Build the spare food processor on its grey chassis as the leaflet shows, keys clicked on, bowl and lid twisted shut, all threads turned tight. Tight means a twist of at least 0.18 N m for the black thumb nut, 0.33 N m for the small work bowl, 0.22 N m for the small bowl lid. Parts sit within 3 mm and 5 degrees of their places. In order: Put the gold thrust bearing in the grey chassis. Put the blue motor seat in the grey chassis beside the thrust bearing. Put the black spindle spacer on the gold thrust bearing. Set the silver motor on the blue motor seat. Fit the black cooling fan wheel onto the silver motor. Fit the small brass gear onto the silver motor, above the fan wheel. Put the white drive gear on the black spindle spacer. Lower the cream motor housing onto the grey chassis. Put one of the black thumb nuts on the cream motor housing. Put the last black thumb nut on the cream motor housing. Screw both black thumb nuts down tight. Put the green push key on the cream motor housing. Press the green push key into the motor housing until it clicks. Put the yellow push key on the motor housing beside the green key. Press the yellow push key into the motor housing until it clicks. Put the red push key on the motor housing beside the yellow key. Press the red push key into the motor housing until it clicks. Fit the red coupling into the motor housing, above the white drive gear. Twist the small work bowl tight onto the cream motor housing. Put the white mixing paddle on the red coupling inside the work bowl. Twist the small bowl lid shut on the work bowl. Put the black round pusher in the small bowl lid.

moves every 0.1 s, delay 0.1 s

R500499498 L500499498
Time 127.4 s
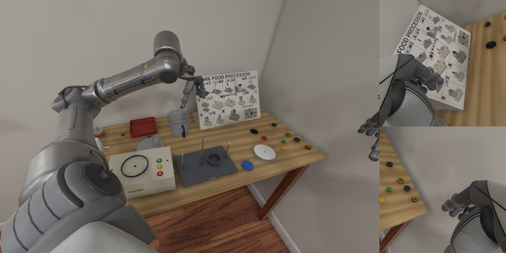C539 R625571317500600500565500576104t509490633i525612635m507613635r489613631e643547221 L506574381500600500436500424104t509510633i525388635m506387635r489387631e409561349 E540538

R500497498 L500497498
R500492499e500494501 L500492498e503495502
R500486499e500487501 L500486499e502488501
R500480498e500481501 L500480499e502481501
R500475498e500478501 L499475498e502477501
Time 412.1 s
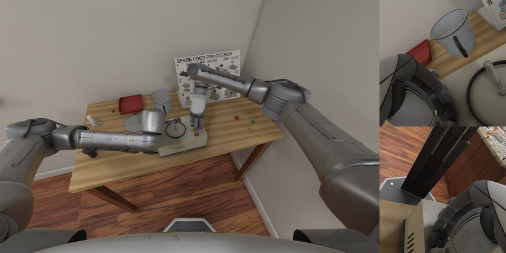C552 R514641362500600499475499403023t515530634i525569634m507569634r489544570e573574326 L464641349499600501540501408023t515470634i525431635m507431635r489456571e388588304 E500552

R501499498500528500500t503532488i499488497m499489496r500500497e524503495 L501499499500528500500t503470489i498513495m499512494
R501499497500545500500t504533487i499489497m499489496r500500497 L501498499501545500500t502475491i499509497m500509496r500500497
R501499497500552501500t503530488m499490496r500500497 L500498499501552499500t502474491i499510497m500510496r500500497e462462481
R500499497501554501500t503529489r500500497e553506480 L500498499500554499500t502476492i499509498r500500497
R500499497501554501500t502525491i499492497m500493497r500501497 L500498499500554499500t502477493i498508498m500509497r500500497
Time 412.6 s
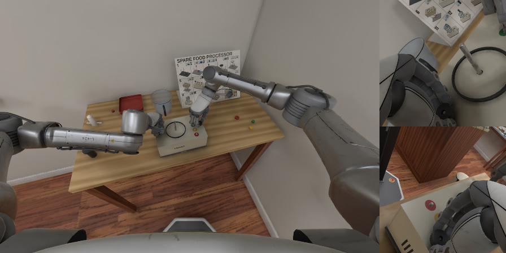C552 R514641363501600500415500448017t516533634i525566634m506566633r489544565e595576319 L464641349499600501465501406017t516467633i526434634m506433634r489456566e373572298 E500552

R500499497500553502500t502520493i499494498m501495498r500501497 L500498498500553499500t501480494i498507498m500507498r500499497
R500499497500548502500t501516495i499496499m501497499r500501497 L500498498500548498500t501484495i499505498m500506498r500499497
R500499497501542502500t501513497i499498500m501498500e522522478 L501499498499542498500t500489497i500504499m500504499r500499497e516441524
R499499497501534502500t500511497m500498500r500501498 L501498499499534499500t500493498i500502499m500502499r500499498
R500499497501523502500t500511498i499498500 L501498499500522499500t500494498i500501499r500499498e526452525
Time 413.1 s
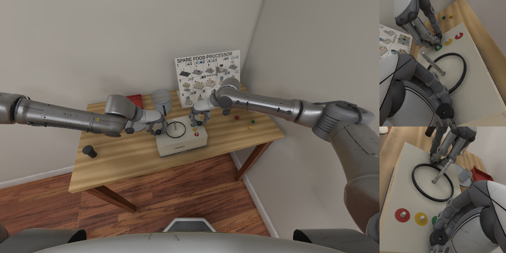C552 R514641363500600500404500527019t516532634i525567635m507567634r489545561e611583308 L464641349501600501407501463019t516468634i525434635m507432635r489455561e375544304 E500552

R499499497501515501500t500510497m500498499r500502499 L501498499500515500500t500493498r500498499e528464522
R498499497501513501500t500508498i499498499m500498499 L500498500500513500500t500490498i500502500m500503499e529467521
R498499498501513500500t500506498i500499499m500499499 L500499500500512501500t501484496i499506499m500506498e525475517
R499499498500513500500t500506499m500499500r500499501 L501498499500512501500t501480494i499508498m500508497e516489511
R499499498500512500500t500509497i500498499m500497499 L502498498500512501500t501482494i498510497m499510496e505507505
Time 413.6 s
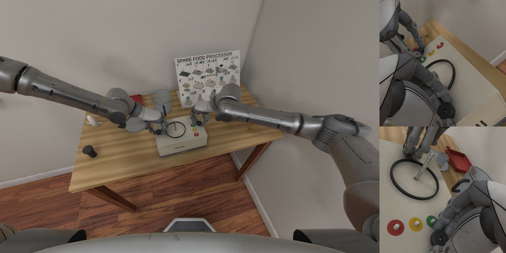C552 R514641363499600501414499551020t516532634i525568634m506569634r489547560e611589304 L463641350502600501401502487018t516467634i526433635m507432635r489453560e385531312 E500552

R499499499500512500500t501514496i499495499m500494498 L502499498499513501500t500485495i498508497m499509497
R498499499501516500500t501515496i499494499 L502499499499516501500t500487496i499506498m500507498e494527499
R498499498501530500500t501517495i499493498m500493497r500501499 L501499499500530500500t500488497i499505499m500505499
R499499499500545500500t501517495i499494498 L501498498500545500500t500488497i499504499
R499499500500552500500t501514496i499495499m500494498 L501498498499552500500t500489497i499504499m500504498e525533519
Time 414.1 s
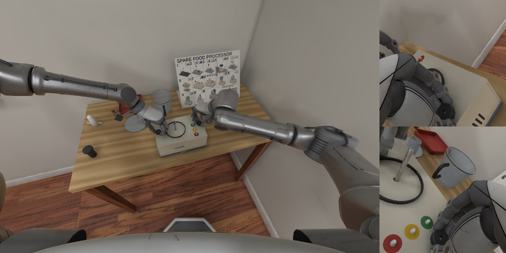C552 R514641363499600500447499585018t516534634i525567634m507568634r489547560e606602300 L464641349501600501406501534019t516468634i525434635m507432635r489453560e383546312 E500552

R499499499501550500500t500512496i499496499m500495498 L501499499499550500500t500490497i500503499m500504498
R500498499502532499500t500512497 L501498498499533500500t500493499i500502500m500503499
R500498499501513499500t500511497i499497499m500496499 L502498498t499494498m500502499
Rt500510497 Lt499494498m500503499r500501501
Rt500510497i499498499m500497499 Lt499494498i500501499m500502499
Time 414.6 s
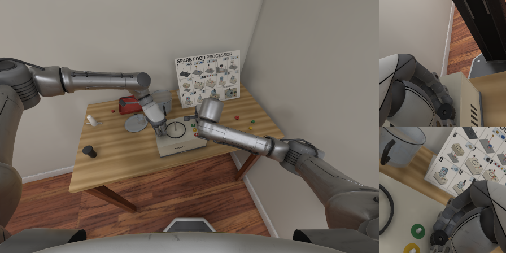C552 R514641363500600501493499600019t516533634i525568635m507568634r489547560e594611298 L464641349502600499433502574020t515469634i525433635m507432635r489453561e392552318 E500552

R500499499t500507498m500497499 Lt500496500m500501500r500501501
R500499499500499500500t500502500i500499500m500499500 L501498498500499501500t500498500i500499500r500499500
R500498499500494500500t500499500i501500500m500501500 L501498498500495501500t500499500m500499500r500499499
R500496499500475500500i500501500 L501496498500476500500t500500499e487492492
R500494499500457500500m500501500 L501494498500457500500i500499501m500498500e473482483
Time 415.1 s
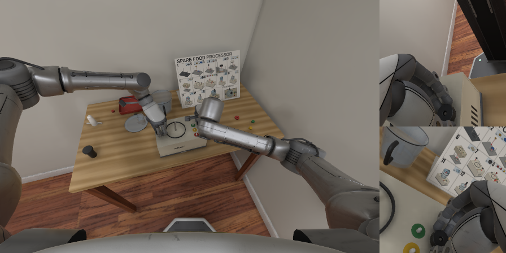C552 R514640363500600501476499597022t515531634i526568635m506570635r489547560e598608298 L464640349501600499422501562022t515471634i525433635m507431635r489453561e390549316 E500552

R501494498500450500500t500500499i500502500m500501500 L500494498500450500500t500501500i500498500e473477480
R502495498500450501500t500498500i500503500m500503500 L500497499501450500500t500503500i500497500m500497500e482470485
R502498499500462502500t499496500i500505501m500505500r500499503 L500499499501461499500t499505500i500493500m500495500r500501503e493469492
R502498501500476502500m500505500r500497506 L501498499501476498500t499503500i500494500m500495500r500501505
R501499500499483501500i500503500m500503500r500497507 L500499500501483499500t500501500r500501506
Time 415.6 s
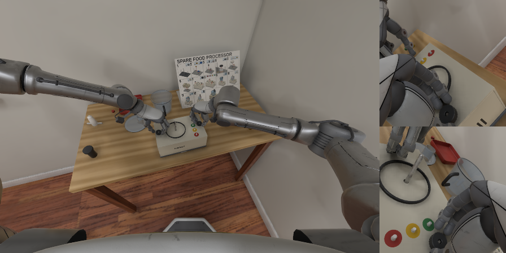C552 R514640363500600502417499555031t515527634i525573635m506574635r489545563e611590304 L464640349501600500400501492032t514475634i526426636m507426635r489454563e382535310 E500552

R500499499499485501500i500502500r500498507 L501499499501485499500r500501506e504487501
R501499499499486501500 L502499496500486499500r500501505
R501498499500485500500r500500503 L501500494500486499500r500502504e476534484
R500499498500485500500m500500501 L499500497501485500500e477536483
R500500499500479500500r500500501 L500500498501479500500
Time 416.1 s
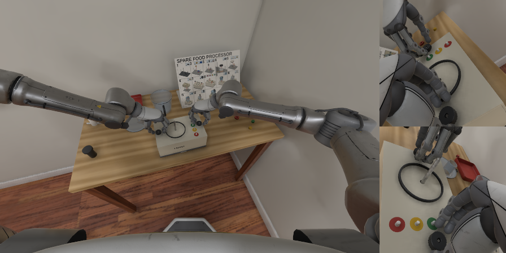C552 R514639362499600501405499530033t514526634i525575635m506576635r489543570e612582307 L464639349501600500406501466033t514474634i526425635m507425635r489456571e376541305 E500552

R501500500499468499500 L501500500501467500500
R501499499499459499500e474487521 L500500500501458500500e485559478
R500498499499452500500 L499500501502452499500
R500498498499448500500 L500499501502448500500
R500498499499446500500 L500499500501446500500e523544510
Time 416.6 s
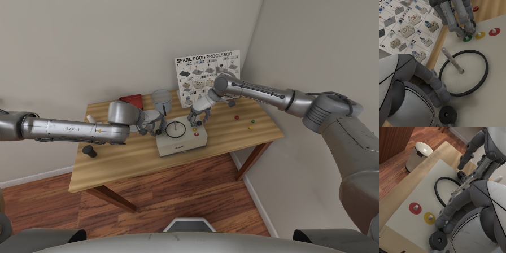C552 R514639362499600501411499455033t514526634i525575635m506575636r489543571e599576318 L464639350501600500457501409033t514474634i525425635m507425635r489457571e371569297 E500552

R500499499499445499500 L501500499501445500500
R500502499499445499500 L501503499501445501500e543540523
R501504498499449498500 L501506498500449502500
R501502498499468498500 L501503498500469503500
L501501497500489503500
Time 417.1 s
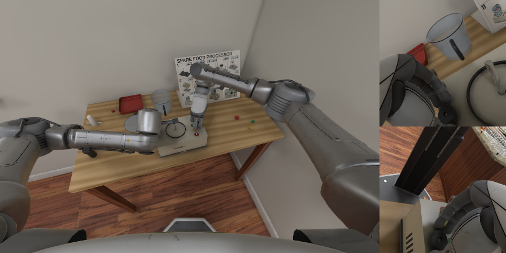C552 R514641362498600498478498402033t514526634i525575635m506575636r489543571e573574325 L464641349501600502543501410033t514474634i525425635m507425635r489457571e388588304 E500552

hold
hold
L501499499
hold
Rt501504500i500497500m500496500 Lt500497500i500503500m500503500
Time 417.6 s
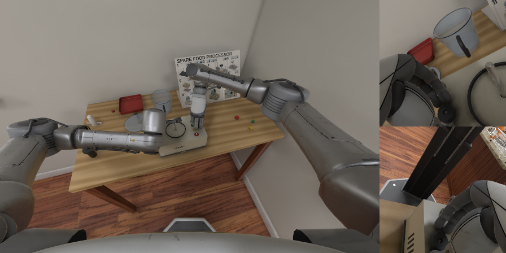C552 R514641362500600498479498402033t514526634i525575635m506575636r489543571e572574326 L464641349499600502544502410033t514474634i525425635m507425635r489457571e389589305 E500552

R501499499501501500500t501505500i500496500m500494500 L501499500500501500500t501496500i500505500m500505500
R501499499501502500500t501505500i500495500m500494500 L501499500500503500500t501496500i500505500m500505500
R501499498500503500500t500501500i501500500m500499500 L501499499500503500500t501496500i500504500m500504500
R501499498500503500500t501509498i500497499m500497498r500500499 L501499499500503500500
R501499498500503500500t502520494i499493498m500492496r500500497 L500499499500503500500t500494499i500503499m500503499
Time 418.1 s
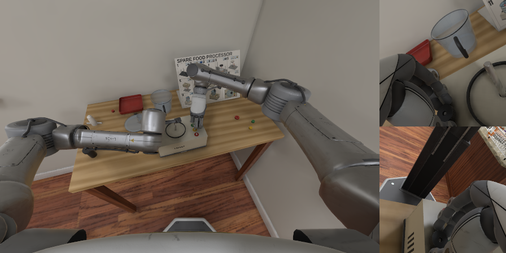C552 R514641362500600499476499403025t515529634i526571635m506570635r489543571e573574326 L464641350499600502540502409023t515470634i526431635m507431635r489457571e389588304 E500552

R501499499500514500500t503530489i498487496m500487494 L500499499500514500500t501483495i499508498m500507497r500500497
R501499498500534500500t503530488i498489496r500500497e530504493 L501499498500534500500t501486496i499506498m500506497e471474489
R501499497500548500500t502526491i499490497r500500497 L501499498500548500500t501485496r500500497
R501499497500553501500t502525491r500500497 L500499498500553499500t501484495i499505498m500505498r500500497
R501499497501554501500t502524492i499491498m499491497r500500497e553507479 L500498498500554499500t501481494i499507498m500508497r500500497e470459485
